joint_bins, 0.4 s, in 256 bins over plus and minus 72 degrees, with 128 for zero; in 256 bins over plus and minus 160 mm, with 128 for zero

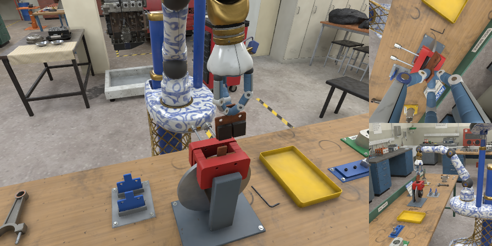R joints 14 26 19 66 -2 85 3, 577 2 356, 7 11 -99, 100 -3 7, 0, tips 0 -8 146, 3 6 145, -7 6 143. Torso joints 522. Base. Camera 956 -216 608, -79 23 -56, 28 96 -1

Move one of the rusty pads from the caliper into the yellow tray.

136 117 134 152 153 100 125 78 128 128 128 128 128 128 128 128 128 128 128 128 128
